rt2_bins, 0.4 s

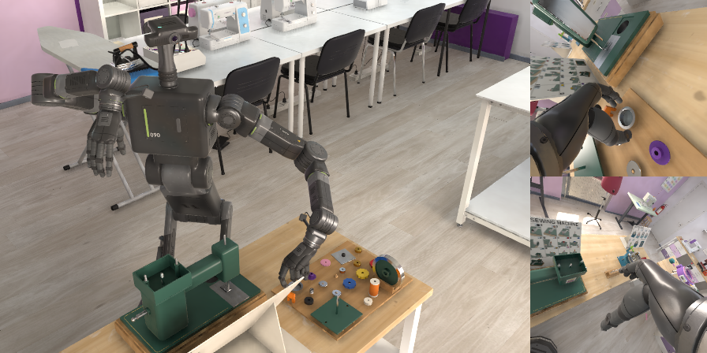R 504 9 535, 0 0 -100, 100 0 0, 96, tips 15 -12 123, 21 106 124, 4 106 125, -13 107 122, -28 104 102. L 367 500 47, 11 8 -99, -59 81 0, 58, tips 15 -11 124, 24 -84 126, 6 -83 125, -10 -40 66, -22 -39 60. Base. Camera 1722 621 1280, -84 -14 -52, -16 99 -1

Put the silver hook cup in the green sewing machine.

0 128 128 128 128 128 128 0 128 128 128 128 128 128 128 128 128 128 128 128 128 128 128 128 129 116 128 128 128 102 128 128 128 128 128 128 128 128 128 128 128 128 128 128 128 128 128 128
